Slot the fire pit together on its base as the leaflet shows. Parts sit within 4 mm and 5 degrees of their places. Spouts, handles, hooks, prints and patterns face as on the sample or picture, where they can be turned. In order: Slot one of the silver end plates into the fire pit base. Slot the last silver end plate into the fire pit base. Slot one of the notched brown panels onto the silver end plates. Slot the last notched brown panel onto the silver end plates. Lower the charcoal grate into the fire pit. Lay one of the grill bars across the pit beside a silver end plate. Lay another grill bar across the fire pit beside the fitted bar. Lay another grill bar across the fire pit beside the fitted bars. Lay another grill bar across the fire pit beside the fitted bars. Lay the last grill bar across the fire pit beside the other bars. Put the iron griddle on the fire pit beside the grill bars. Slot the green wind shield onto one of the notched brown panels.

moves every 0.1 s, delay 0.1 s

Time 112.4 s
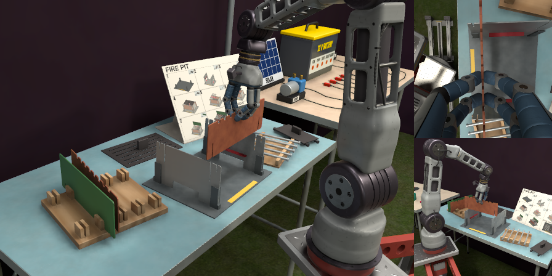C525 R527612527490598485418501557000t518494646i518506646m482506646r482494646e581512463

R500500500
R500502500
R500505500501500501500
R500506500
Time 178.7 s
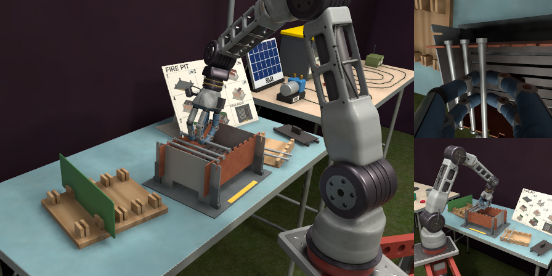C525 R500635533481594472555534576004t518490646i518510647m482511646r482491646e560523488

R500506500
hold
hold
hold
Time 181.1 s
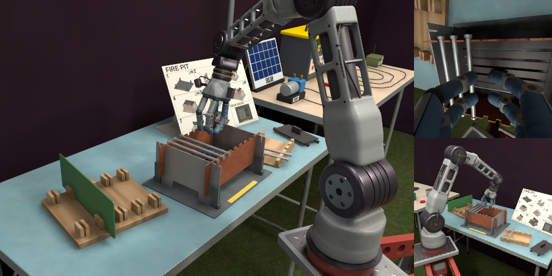C525 R511626543482594471553534578015t518485647i518516647m482515647r482485647e566522491

R541494541500496500500
R541500541500496500500
R540507541500496500500
R539515540500496499500
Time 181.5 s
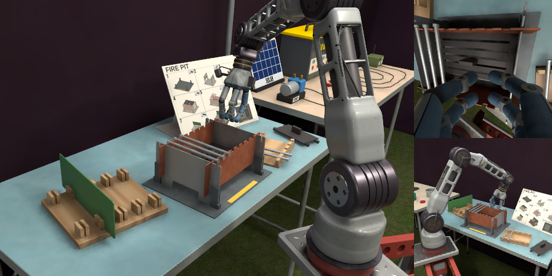C525 R527625559483594470548535580015t518485647i518516647m482515647r482485647e571526500

R538520539500496499500
R536526537500496500500
R535529536500497500500
R532532533500497500500
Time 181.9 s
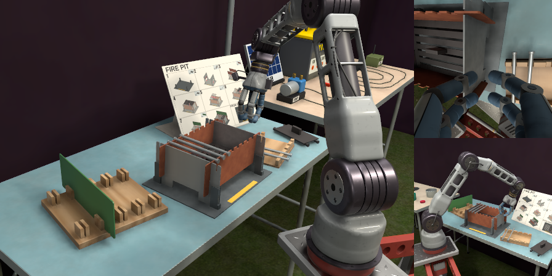C525 R543633574484594469544535583015t518485647i518516647m482515647r482485647e574534513

R530532530501497500500
R525533525501497500500
R521532521
R513528513
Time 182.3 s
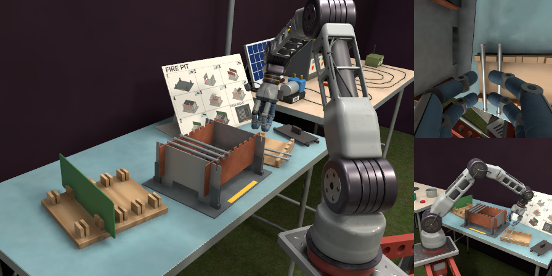C525 R555646585485594468540535584015t518485647i518516647m482515647r482485647e578543525

R506521507
R501512502
hold
hold
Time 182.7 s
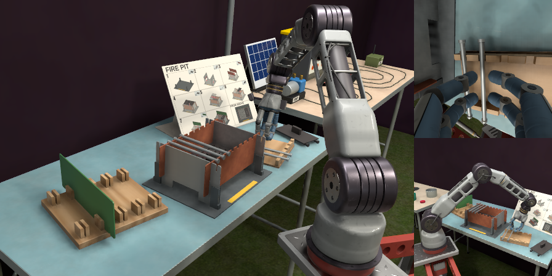C525 R557654588485594468540535585015t518485647i518516647m482515647r482485647e578546528

hold
R499505497500499500500t500498500i500502500m500502500r500498500
R498511495
R497517494t500498500i500501500
R497518494
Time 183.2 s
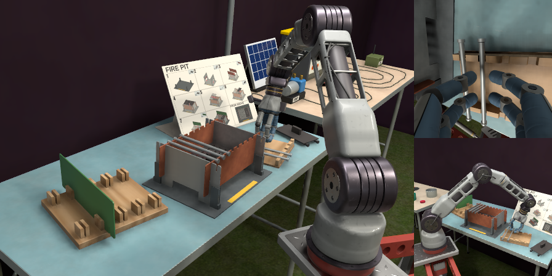C525 R557656587486594468540535585018t518483647i518517647m482516647r482483647e578547528

R498517494
R498513495
R499507498
hold
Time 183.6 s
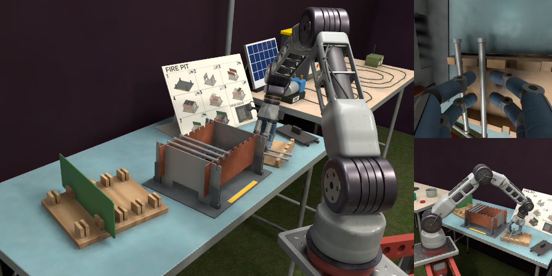C525 R556663585486594468540535585018t518483647i518517647m482517647r482483647e577548529

hold
R500500500
hold
Rt500504500i500496500m500495500r500504500
Rt500505500i500495500m500494500r500506500
Rt500505500i500494500m500494500
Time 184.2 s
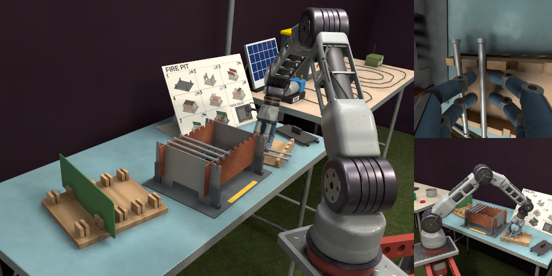C525 R556663585486594468540535585012t518486647i518514647m482513647r482486647e577548529

Rt500505500i500494500m500493500r500506500
Rt500505500i500494500m500496500r500506500
Rt500502499i500497499m500496498r500503499
Rt500505497i500492496m500491495r500508496
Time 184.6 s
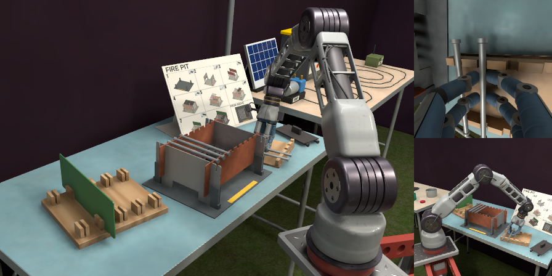C525 R556663585486594468540535585006t518489647i518511648m482511648r482488648e577548529

Rt500508495i500487493m500486493r500513493
Rt500510496i500486494m500485493r500515493
R500500500i500488495r500514494
hold
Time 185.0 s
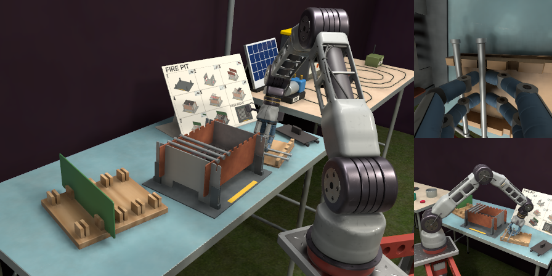C525 R556663585486594468540535585004t518490646i518510646m482510647r482489647e577548529

Ri500487494
hold
R500499500
R500494500
R499487500
R497475497
